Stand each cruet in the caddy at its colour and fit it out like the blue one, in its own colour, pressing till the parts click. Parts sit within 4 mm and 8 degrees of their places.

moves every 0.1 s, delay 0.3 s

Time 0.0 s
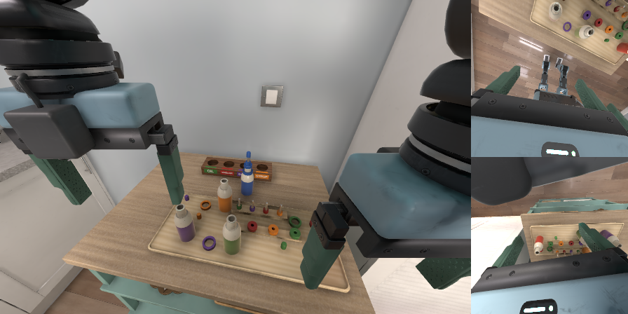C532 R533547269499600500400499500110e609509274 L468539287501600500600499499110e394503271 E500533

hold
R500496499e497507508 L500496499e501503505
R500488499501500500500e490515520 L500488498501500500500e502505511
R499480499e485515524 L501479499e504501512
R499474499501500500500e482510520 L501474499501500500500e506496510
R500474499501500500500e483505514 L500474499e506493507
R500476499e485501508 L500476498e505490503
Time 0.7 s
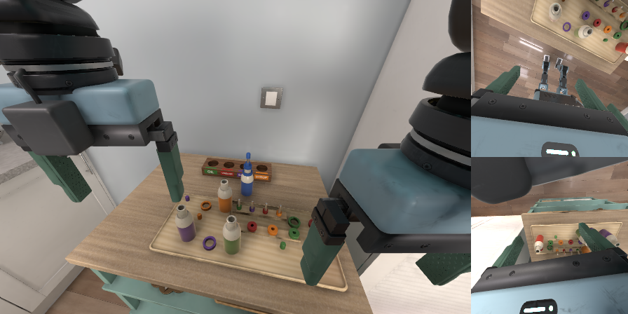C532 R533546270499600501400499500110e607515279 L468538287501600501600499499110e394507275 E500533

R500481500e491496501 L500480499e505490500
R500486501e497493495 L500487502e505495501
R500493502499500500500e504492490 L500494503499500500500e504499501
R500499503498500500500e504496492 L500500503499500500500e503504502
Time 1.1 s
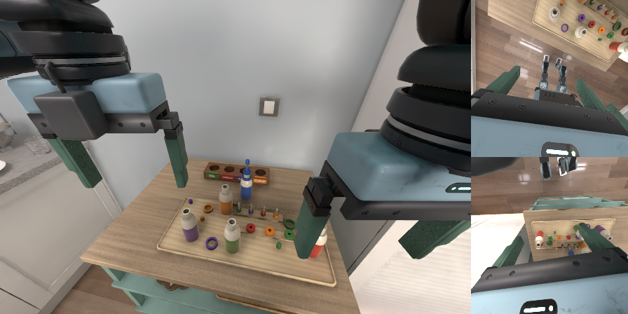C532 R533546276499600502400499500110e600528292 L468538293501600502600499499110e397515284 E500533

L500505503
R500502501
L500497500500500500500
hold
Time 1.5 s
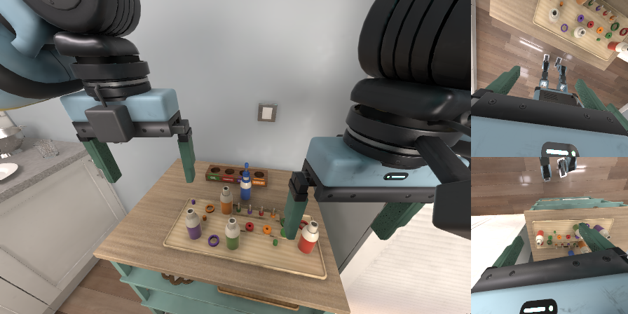C532 R533552284499600500400499501110e600533296 L468544301501600500600499500110e398522291 E500533

hold
B501503501
L500500500 B502506502
B504510503
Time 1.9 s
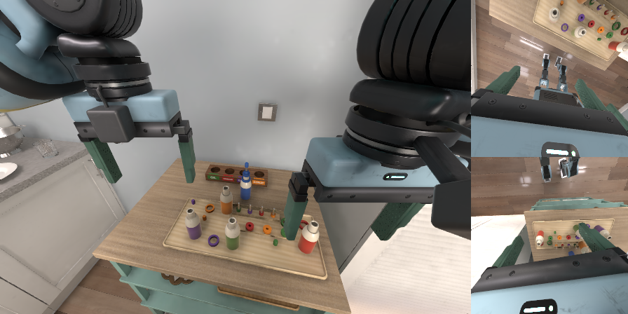C532 R533551283499600500400499501110e600534296 L468543301501600500600499499110e399522291 E500533

B505513505
B506517506
B507520507
B509523508
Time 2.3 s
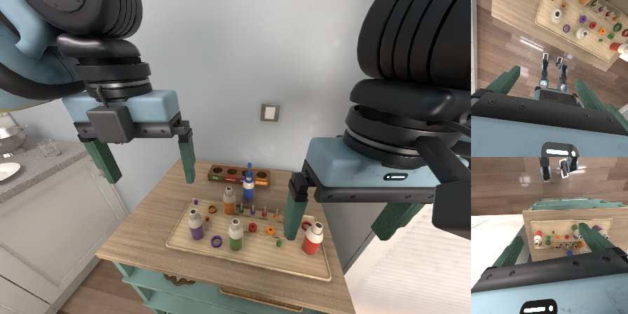C532 R533551283499600500400499501110e601534295 L468543301501600500600499500110e399522291 E500533

B510525509
B510528510
B511530511
B512533512
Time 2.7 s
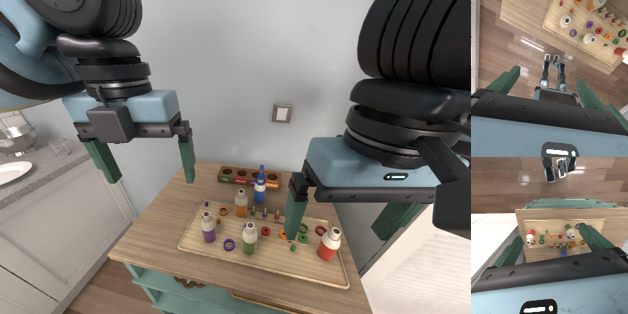C532 R533551283499600500400499501110e602533295 L468543301501600500600499500110e400522291 E500533

B513535512
B513537513
B514538514
B514539514
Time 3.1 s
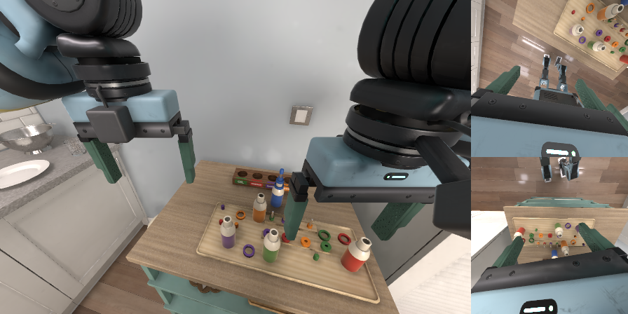C532 R533551283499600500400499501110e602533295 L468543301501600500600499500110e401522291 E500533

B514539514
B514539514
B514539514
B514539513
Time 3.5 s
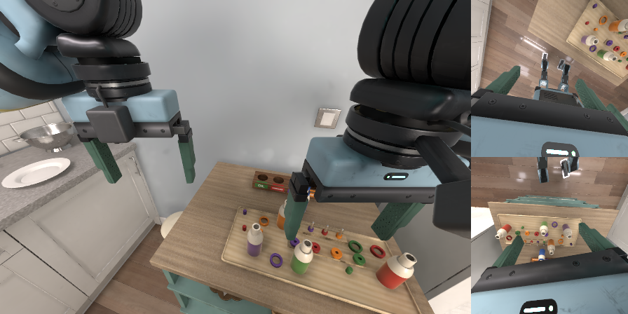C532 R533551283499600500400499501110e603533294 L468543301501600500600499500110e401522291 E500533

B514539513
B514538513
B514537514
B513535513
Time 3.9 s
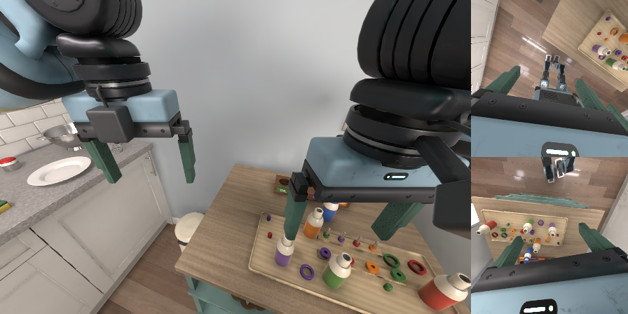C532 R533551283499600500400499501110e600533295 L468543301501600500600499500110e399522291 E500533

B512533512
B511531511
B510528510
B510526509
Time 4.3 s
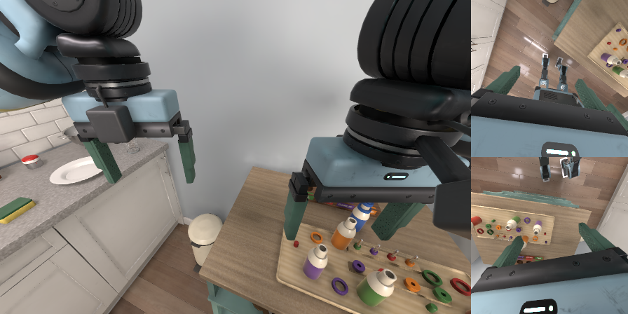C532 R533551283499600500400499501110e603533294 L468543301501600500600499499110e401522291 E500533

B509523508
B507520507
B506516506
B505513505
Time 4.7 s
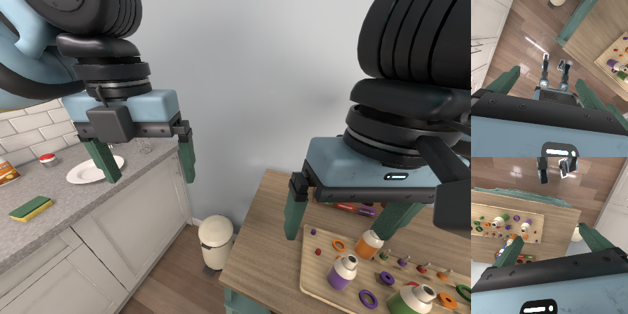C532 R533551283499600500400499501110e601533295 L468543301501600500600499499110e399522291 E500533

B504510503
B502506502
hold
hold
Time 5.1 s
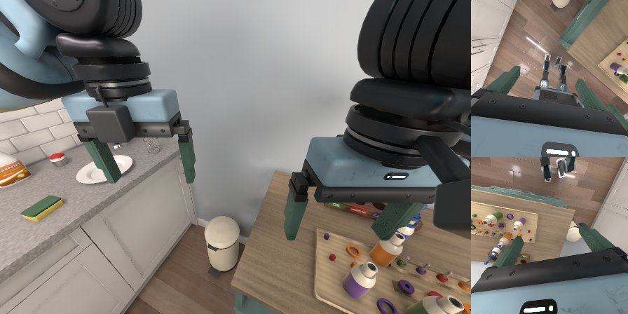C532 R533551283499600500400499501110e601533295 L468543301501600500600499499110e399522291 E500533

hold
hold
hold
E499500
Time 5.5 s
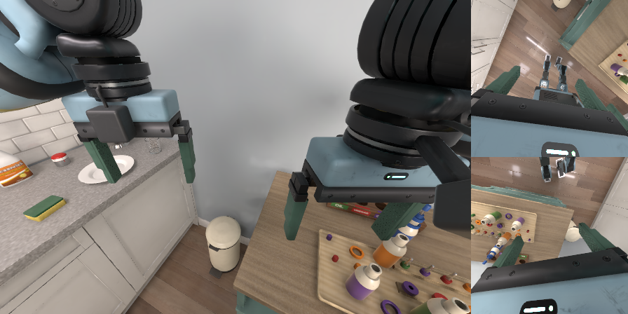C532 R533551283499600500400499501110e600533296 L468543301501600500600499500110e398522291 E500533

E486502
E460506
E426512
E393517
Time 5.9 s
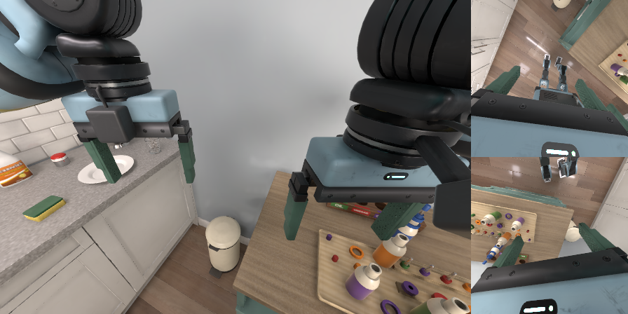C532 R533551283499600500400499500110e600533296 L468543301501600500600499500110e399522291 E500533

E370520
E359522
E362521
E377519
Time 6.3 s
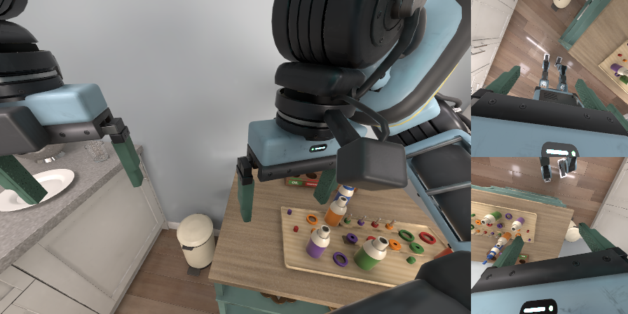C535 R514550291499600500405499469110e574532324 L447542287501600500595499531110e384521256 E481536

E405515
E440509
hold
hold
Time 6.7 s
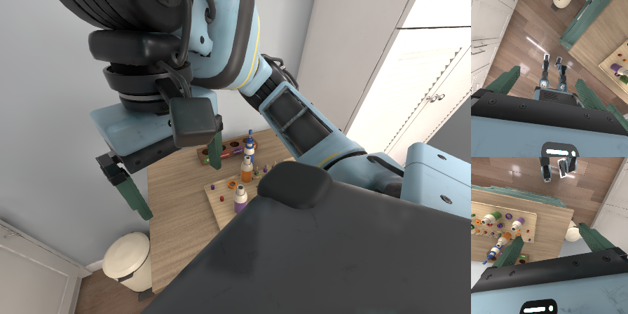C541 R475548289500600499441499419110e505530350 L423540246501600501559499581110e390519184 E446541

hold
hold
hold
hold
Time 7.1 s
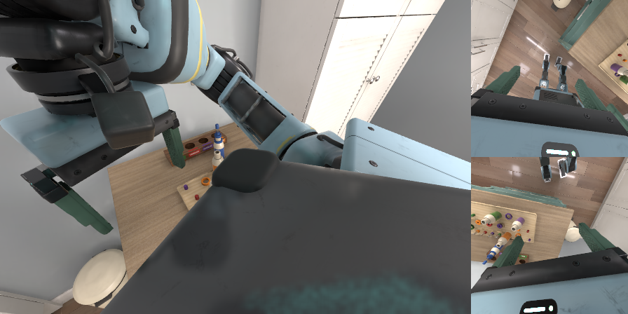C542 R469548286500600499450499414110e492530350 L421540238501600501550499586110e395519173 E440542

R501504504500505500460e510496505
R502508509500511500460e522491511
R504510513500521499460e532484513
R504511513499528499460e538478512
R503511513499532499465e538477509
R503512512499532499500e530488508
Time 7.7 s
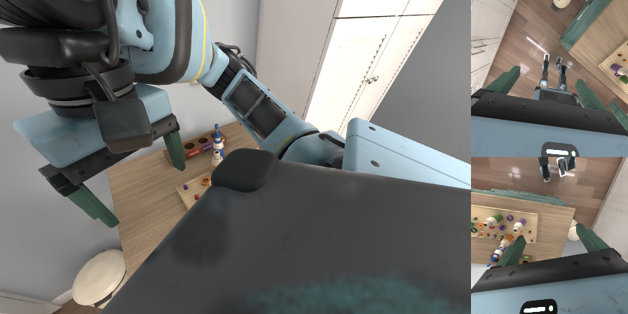C542 R470550288500600499440499420086e500526353 L421540238501600501550499586110e395519173 E440542

R503511512499533500500e524498508
R503511513499532500500e520503507
R503511513499532500500e518504506
R503511513499532500500e518505506
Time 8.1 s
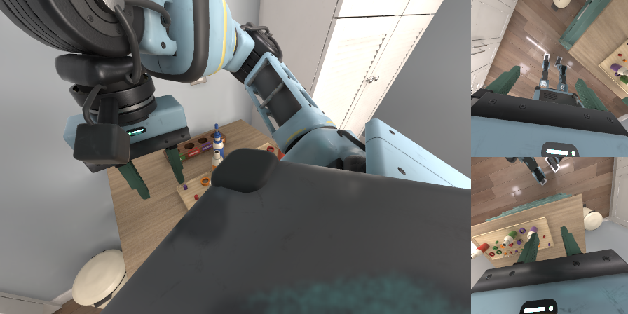C542 R471554293501600498413500451044e511520356 L421540238501600501550499586110e395519173 E440542

R503511512499532500500e519506507
R503511512499532500500e518505505
R502511512499532501500e518506505
R502511513499532501500e520505505
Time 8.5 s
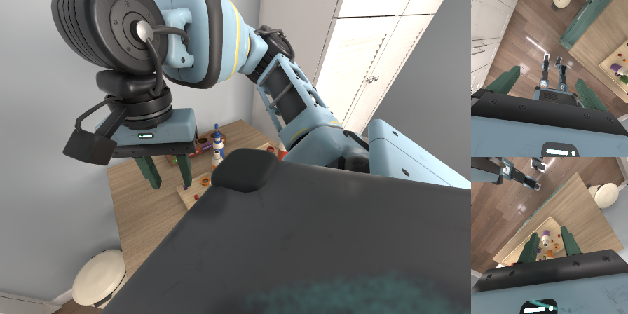C542 R472559298500600496400500497044e519522359 L421540238501600501550499586110e395519173 E440542

R503512513499533500500
R503511513499532501500
R502510513499532501500
R502511513499532501500
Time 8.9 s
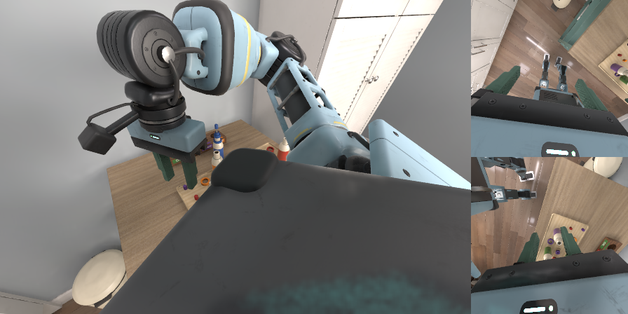C542 R473564304497600495410499543044e527524361 L421540238501600501550499586110e395519173 E440542

R502511513500532501500
R503511513500532501500
R503511513500532501500
R502511513500532501500
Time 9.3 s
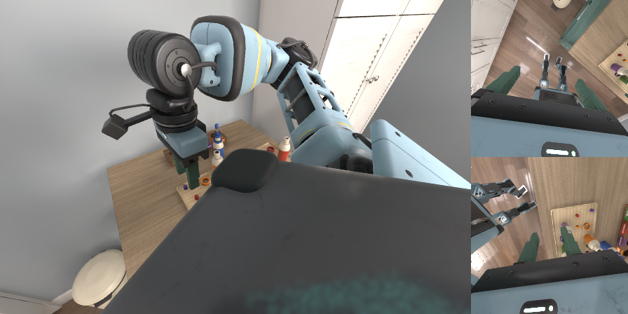C542 R474569310494600495441500580044e535528363 L422540238501600501550499586110e395519173 E440542

R502511513500532502500
R502511513500532502500
R503512514500533501500
R503511514500532501500
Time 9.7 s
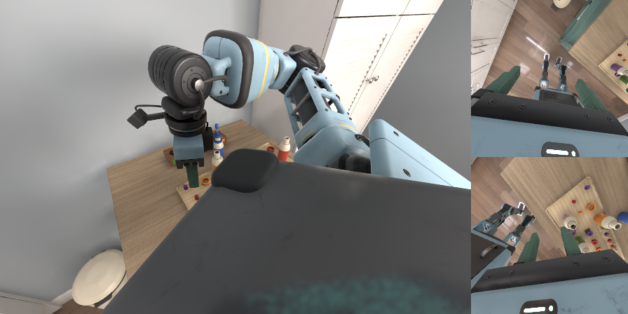C542 R476574315491600499485500599044e540531363 L422540238501600501550499586110e395519173 E440542

R503511514501532501500e510502500
R503511514501532501500
R503511514501533501500
R504512514501531501500
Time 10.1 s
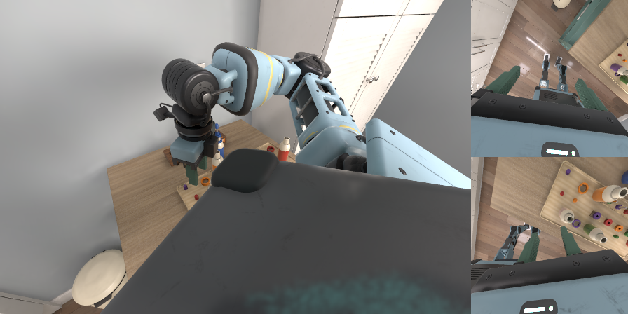C542 R477578321489599503532500595044e545534364 L422540238501600501550499586110e396519173 E440542

R504513516501524501500
R504514516501515500500
R503511513501507500500
R502507508
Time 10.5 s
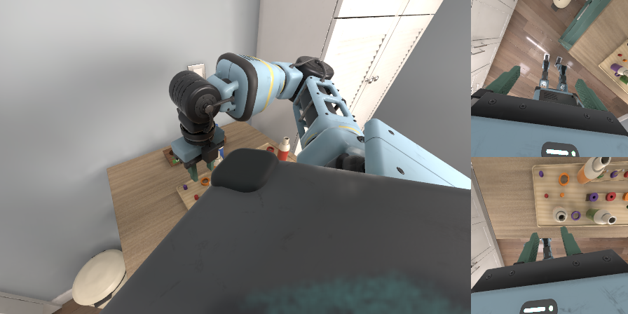C542 R478584328491599509572500569044e548536364 L421540238501600501550499586110e395519173 E440542

R501503503500500500500
R500501501
hold
hold
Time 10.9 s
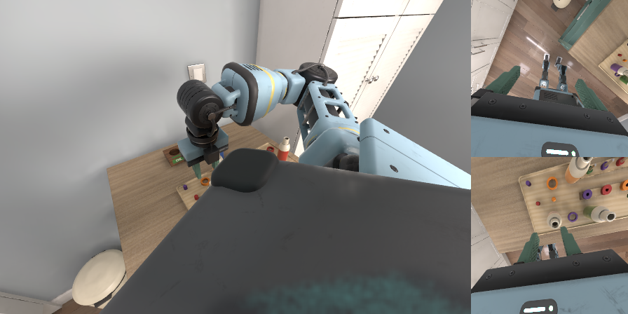C542 R479589333492599511581500558044e551539363 L421540238501600501550499586110e395519173 E440542

hold
R501504501
R503510502
R505519503
R505526504500500501500
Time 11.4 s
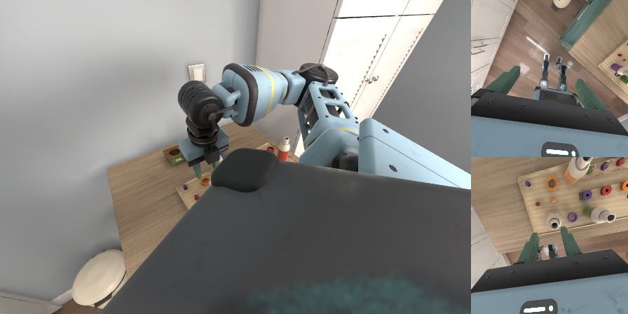C542 R479589333492599511581500558044e551539363 L421540238501600501550499586110e395519173 E440542

R504528503
R503526502
R501520500
R500516500
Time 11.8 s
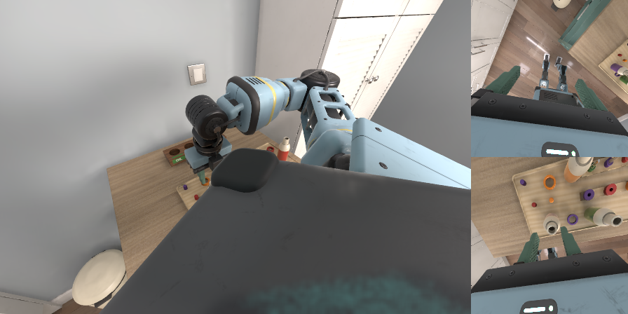C542 R481598335492599511581500558044e554543363 L421540238501600501550499586110e395519173 E440542

R500511500
R500506500
R500503500
hold
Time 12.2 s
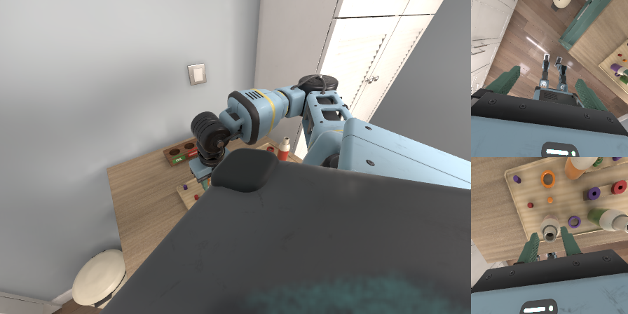C542 R482607335492599512581500558044e555546363 L421540238501600501550499586110e395519173 E440542

hold
R500500500500500500460
R500500500500500500460
R500500500500500500460
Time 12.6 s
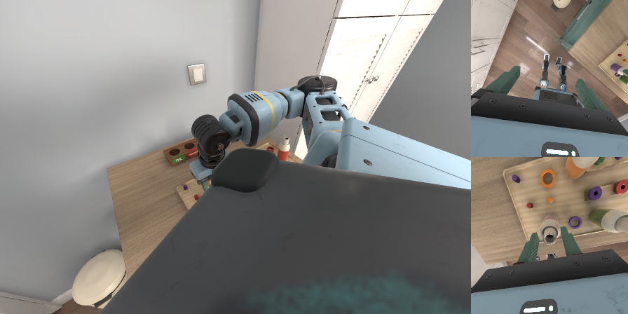C542 R482608335492599512581500558044e555546363 L421540238501600501550499586110e395519173 E440542

hold
hold
hold
hold
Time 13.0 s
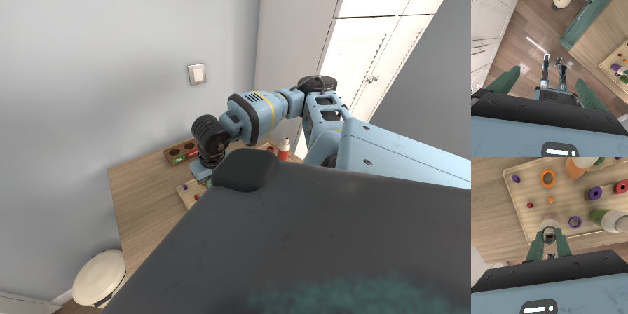C542 R482608335492599512581500558023e555546363 L421540238501600501550499586110e395519173 E440542

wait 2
R500494500
R500486500
R499473503e502489499
R498462506
R496454514
R494454521
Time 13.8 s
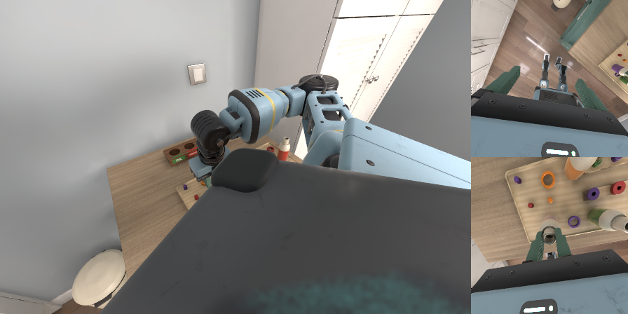C542 R482604335492599511581500558023e555545363 L421540238501600501550499586110e395519173 E440542

R491458531
R489465538
R487475544
R486482549
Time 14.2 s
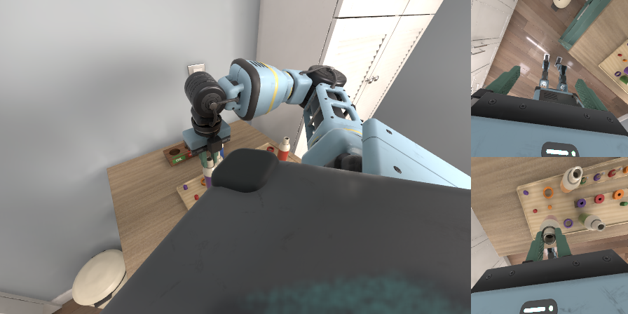C542 R480584342491599511581501559023e556540362 L421540238501600501550499586110e395519173 E440542

R486489551501500500500
R486495552
R486500552e485494502
R486503553
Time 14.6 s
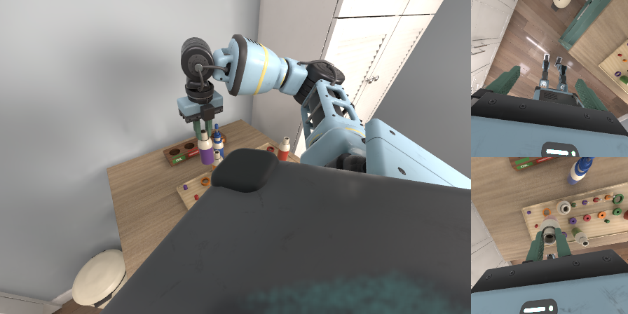C542 R475574362491599510581501559023e554538363 L421540238501600501550499586110e395519173 E440542

R485504553501500500500
R485505552
R485506552
R486507553
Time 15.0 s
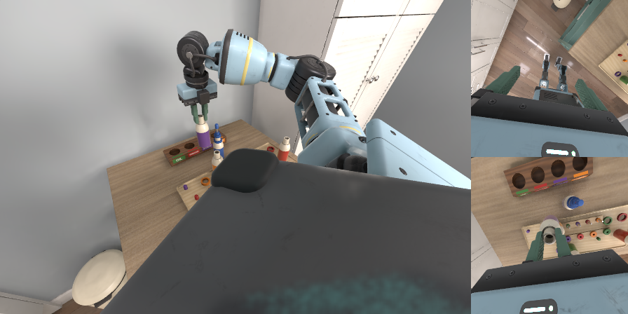C542 R469574384492599510581501559023e548536363 L422540238501600501550499586110e395519173 E440542

R486512551
R487518547
R489525539
R492528528
